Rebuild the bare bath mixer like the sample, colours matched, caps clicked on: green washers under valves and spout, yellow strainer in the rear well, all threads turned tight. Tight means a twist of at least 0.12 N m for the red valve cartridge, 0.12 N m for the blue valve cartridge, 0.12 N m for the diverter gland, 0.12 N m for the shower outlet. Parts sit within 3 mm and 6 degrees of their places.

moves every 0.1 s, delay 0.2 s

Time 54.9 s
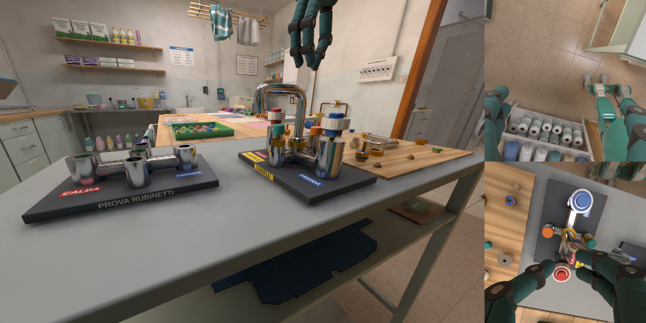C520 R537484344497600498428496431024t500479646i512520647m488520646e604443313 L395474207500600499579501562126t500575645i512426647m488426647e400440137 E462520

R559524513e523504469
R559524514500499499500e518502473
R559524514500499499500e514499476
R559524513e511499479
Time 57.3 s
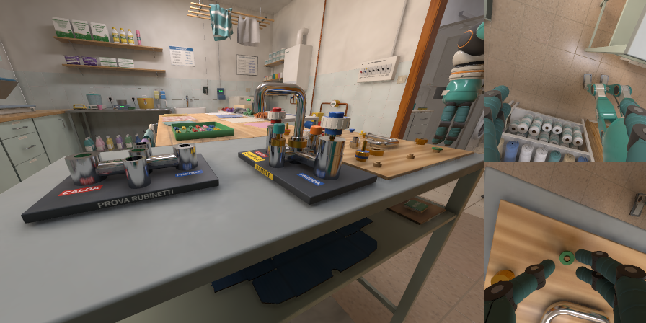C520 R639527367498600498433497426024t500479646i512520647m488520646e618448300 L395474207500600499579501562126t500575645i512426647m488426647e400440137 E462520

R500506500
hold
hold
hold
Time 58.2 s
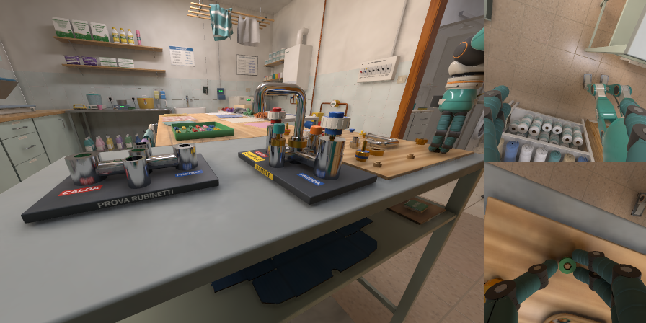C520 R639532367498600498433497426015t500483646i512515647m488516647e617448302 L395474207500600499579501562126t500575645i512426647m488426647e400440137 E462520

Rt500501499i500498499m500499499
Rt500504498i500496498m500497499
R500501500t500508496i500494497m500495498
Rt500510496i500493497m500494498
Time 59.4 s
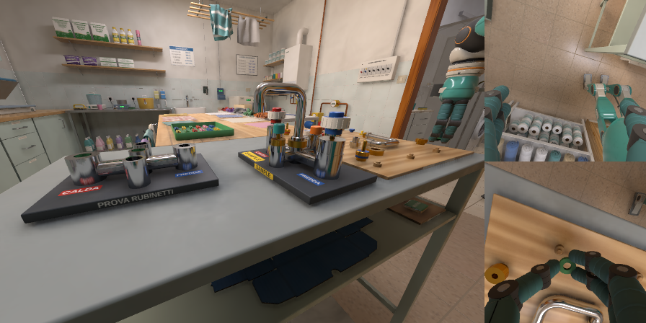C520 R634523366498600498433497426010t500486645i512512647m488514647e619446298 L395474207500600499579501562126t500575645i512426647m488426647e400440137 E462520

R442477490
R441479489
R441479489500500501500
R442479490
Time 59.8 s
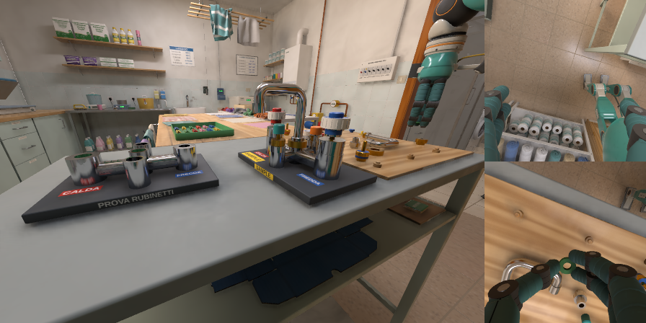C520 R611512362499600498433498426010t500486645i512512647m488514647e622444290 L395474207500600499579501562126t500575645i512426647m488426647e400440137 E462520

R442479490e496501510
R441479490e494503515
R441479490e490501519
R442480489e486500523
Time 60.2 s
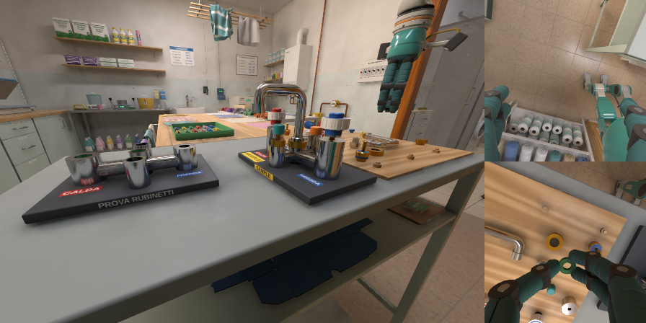C520 R585503357498600499433498426010t500486645i512512647m488514647e621443291 L395474207500600499579501562126t500575645i512426647m488426647e400440137 E462520

R442479489e483500526
R441479490e479500529
R441479490499500501500
R442480490
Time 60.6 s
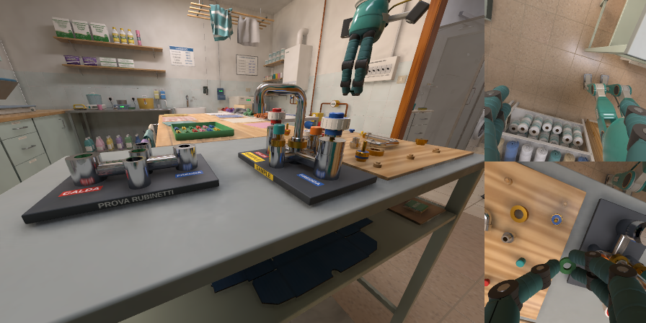C520 R559494352499600499433498426010t500486645i512512647m488514647e616443301 L395474207500600499579501562126t500575645i512426647m488426647e400440137 E462520

R441479490
R440484489
R440491489e458496529
R440502489e457496525
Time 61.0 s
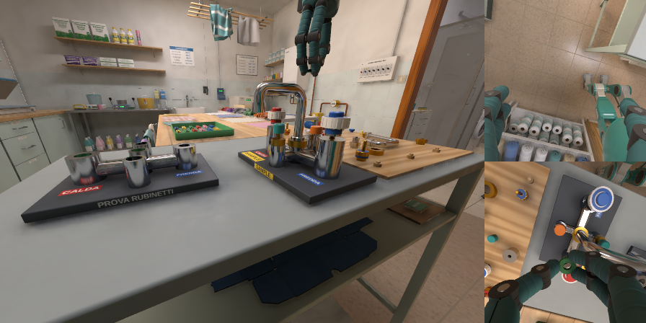C520 R537485349498600498433498426010t500486645i512512647m488514647e602443315 L395474207500600499579501562126t500575645i512426647m488426647e400440137 E462520

R442514490
R445526491
R447532491
R449536491
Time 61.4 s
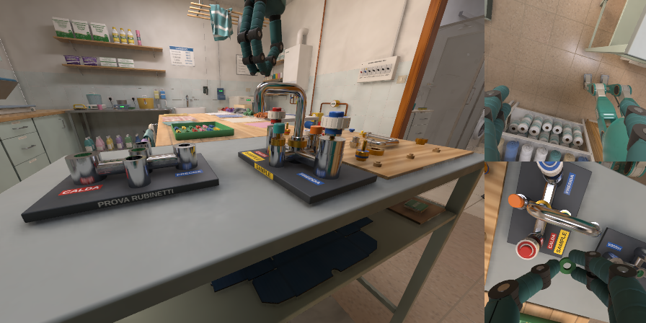C520 R508487343499600498433498426010t500486645i512512647m488514647e583442327 L395474207500600499579501562126t500575645i512426647m488426647e400440137 E462520

R450536491500500501500t500508497m500493497
R452535492
R456532492
R463527493
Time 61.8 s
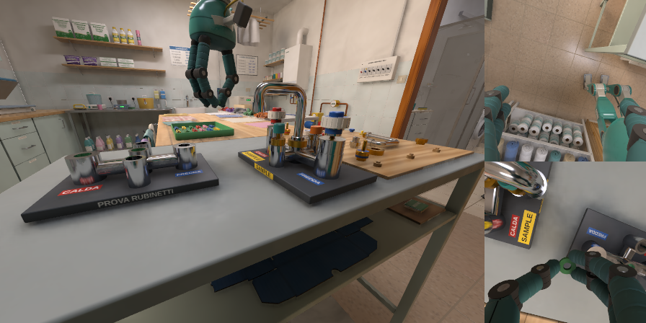C520 R485503339499600498433497426010t500486645i512512647m488514646e563447334 L395474207500600499579501562126t500575645i512426647m488426647e400440137 E462520

R471520495e473508501
R482512497e483502499
R493505499e494500499
hold
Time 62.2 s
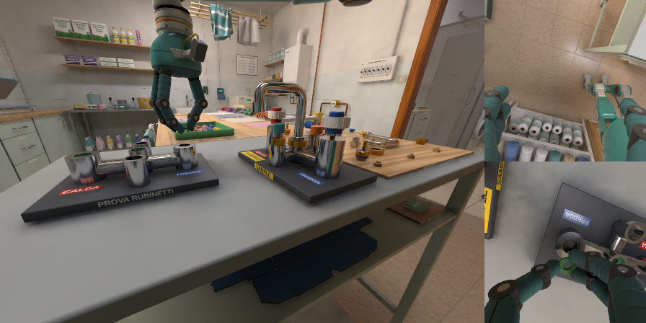C520 R470514337498600498433498426010t500486645i512512647m488513646e547453336 L395474207500600499579501562126t500575645i512426647m488426647e400440137 E462520

hold
hold
hold
R504503495498500500500
R508506491497500500500
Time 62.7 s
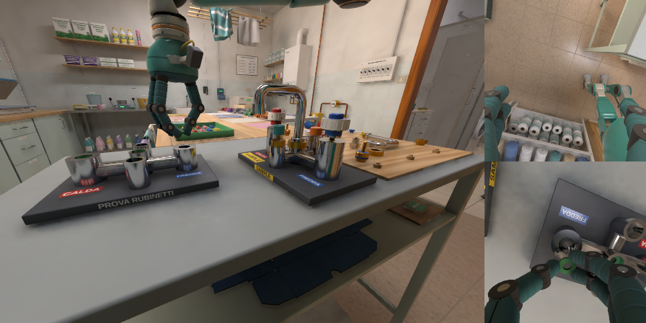C520 R470515337498600498433497426010t500486645i512512647m488513646e546454336 L395475207500600499579501562126t500575645i512426647m488426647e400440137 E462520

R508507493
R504506496499500500500
R502506498
R500505500
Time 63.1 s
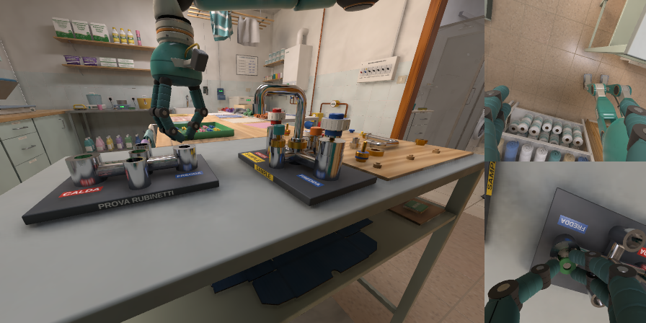C520 R472517334498600496433495426010t500486645i512512647m488513646e548454336 L395475207500600499579501562126t500575645i512426647m488426647e400440137 E462520

hold
R500501500
hold
hold
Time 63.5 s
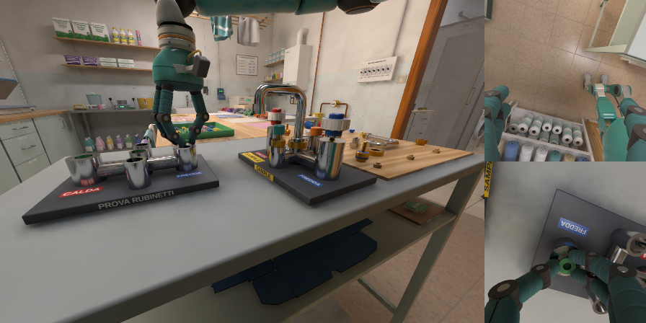C520 R472519334498600495433495426010t500486645i512512647m488513646e548455336 L395475207500600499579501562126t500575645i512426647m488426647e400440137 E462520

Rt500506498i500495498m500495498
Rt500502499i500498499m500498499
Rt500499500i500501500m500501500
Rt500498500i500502500m500502500
Rt500497500i500503500m500503500
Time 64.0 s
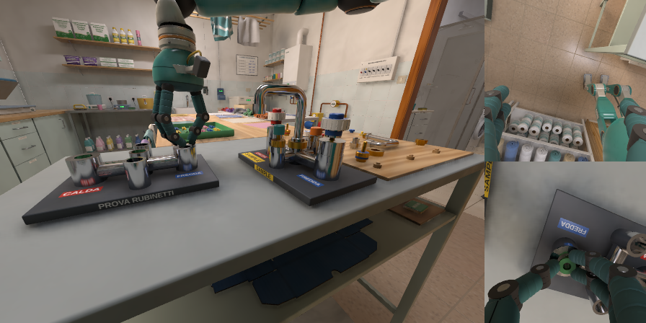C520 R472519333498600495433495426010t500486645i512512647m488513646e548455336 L395475207500600499579501562126t500575645i512426647m488426647e400440137 E462520

Rt500496500i500504500m500504500
Rt500491500i500510500m500508500
Rt500493500i500508500
hold
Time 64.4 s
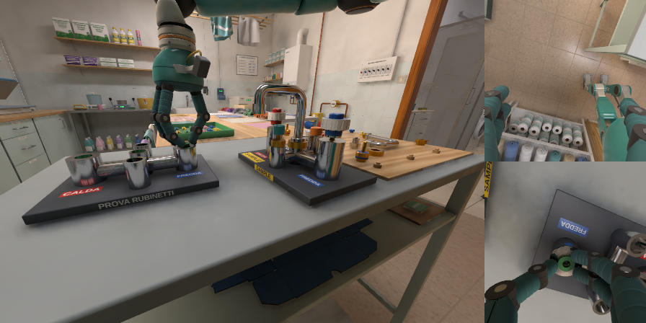C520 R472519333498600495433495426017t500482645i512516647m488517646e548455336 L395475207500600499579501562126t500575645i512426647m488426647e400440137 E462520

Rt500499500
R500498500
R502490500502500500500
R506479500503499500500
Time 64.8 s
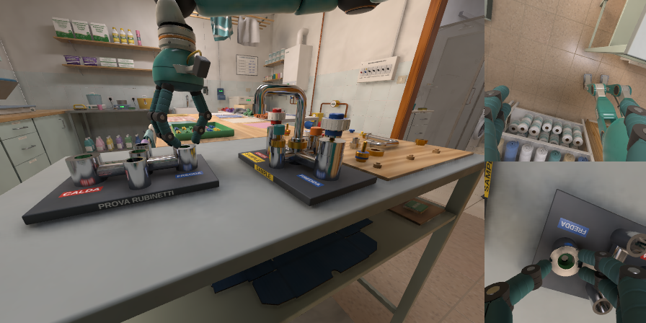C520 R472519333498600495433495426031t500475645i512523647m488523646e548455336 L395475207500600499579501562126t500575645i512426647m488426647e400440137 E462520

R515470501502492500500
R524463503501483500500
R534458505500474500500
R540454506500467500500
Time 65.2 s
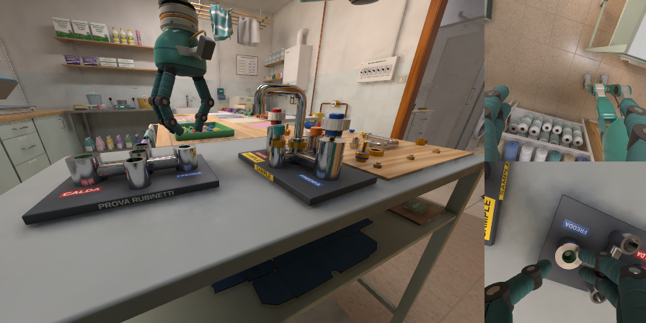C520 R476511334498600498437497423031t500475646i512523647m488524646e552451336 L395475207500600499579501562126t500575645i512426647m488426647e400440137 E462520

R543454506500464499500
R545456506500463499500
R551470507500463499500
R558484509501464499500
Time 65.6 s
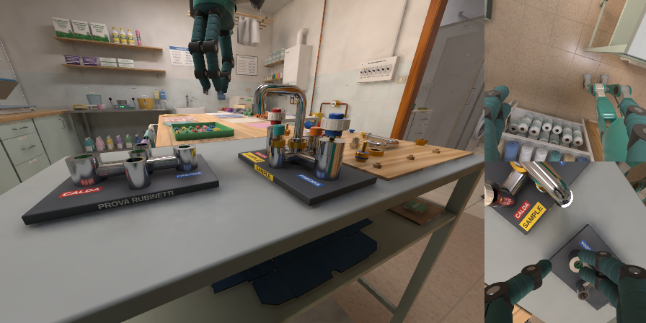C520 R492491336499600497477497403031t500475646i512523647m488524646e567445333 L395475207500600499579501562126t500575645i512426647m488426647e400440137 E462520

R562494510500464499500
R563499509500463499500
R562503509500463499500
R561508509500463499500
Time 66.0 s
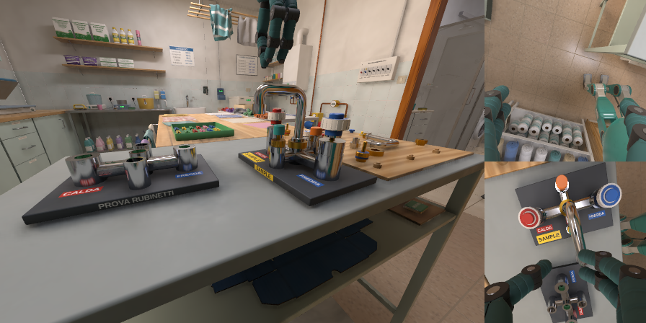C520 R517482340501600497532497405031t500475646i512523647m488524646e587443325 L395475207500600499579501562126t500575645i512426647m488426647e400440137 E462520

R556522508501464499500
R549536507501464499500e534500465
R546544507500463499500
R544545508500463500500
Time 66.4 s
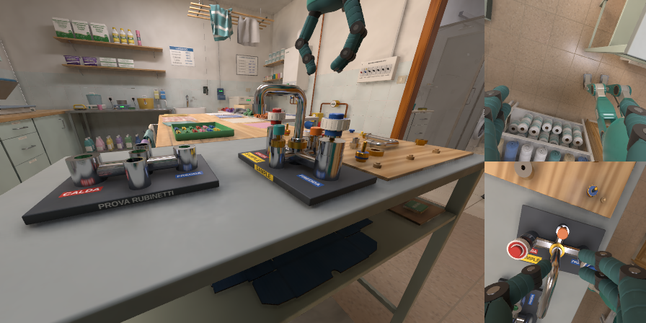C520 R543487344502600498576497435031t500475646i512523647m488524646e607443311 L395475207500600499579501562126t500575645i512426647m488426647e400440137 E462520

R542543507501463499500
R539540505501464499500
R533533504500470499500
R525525504500478500500e506502491
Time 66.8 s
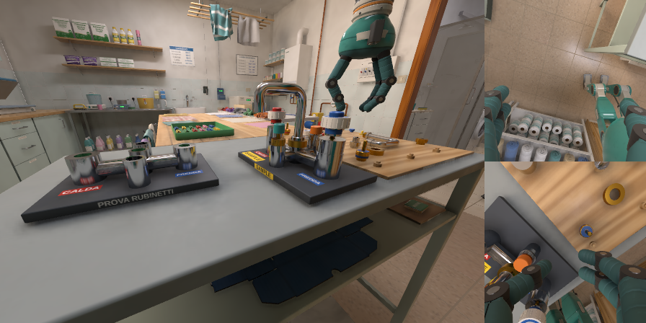C520 R561503346503600499597497478031t500475646i512523647m488524646e617441297 L395474207500600499579501562126t500575645i512426647m488426647e400440137 E462520

R513514503500487500500
hold
R500500500
hold
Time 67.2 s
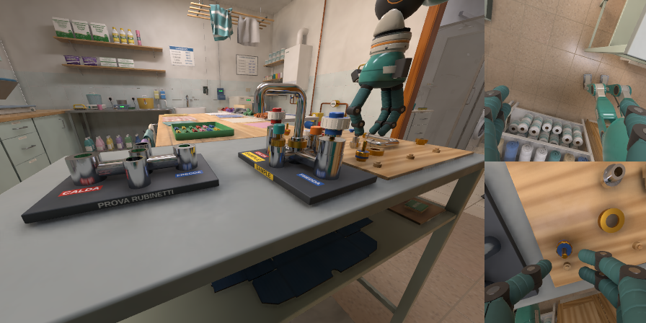C520 R574517348503600501598497519031t500475646i512523647m488524646e620442293 L395474207500600499579501562126t500575645i512426647m488426647e400440137 E462520

R500501500
R499505500
R498511500
R498516501
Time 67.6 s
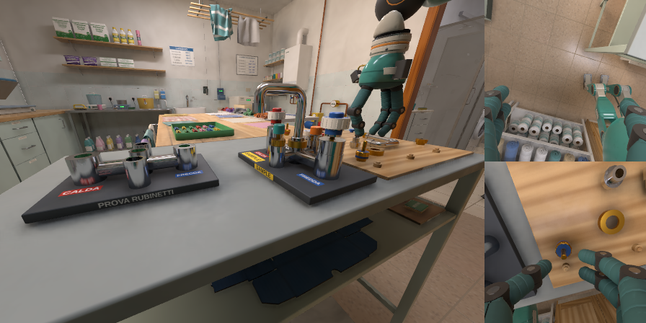C520 R574518348503600501598497520031t500475646i512523647m488524646e620441293 L395474207500600499579501562126t500575645i512426647m488426647e400440137 E462520

R498519501
R499519501
R499517500
R500512500
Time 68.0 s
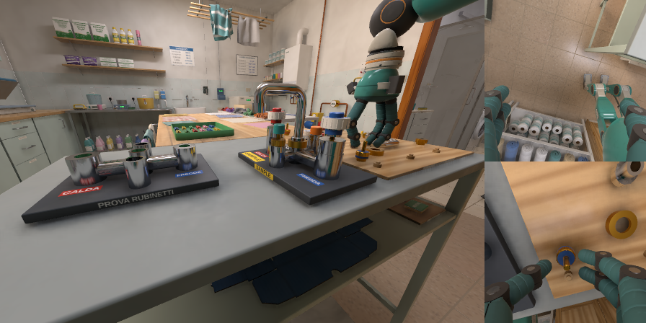C520 R573525348503600500598497520031t500475646i512523647m488524646e619442295 L395474207500600499579501562126t500575645i512426647m488426647e400440137 E462520

R500508500
hold
hold
hold
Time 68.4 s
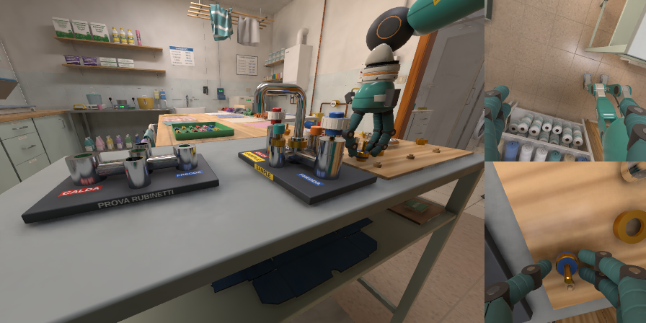C520 R573530348503600500598497519031t500475646i512523647m488524646e618442297 L395474207500600499579501562126t500575645i512426647m488426647e400440137 E462520

Rt500505500i500494500m500496500
hold
Rt500505500i500494500m500496500
Rt500505500i500494500m500496500
Rt500505500i500494499m500496500
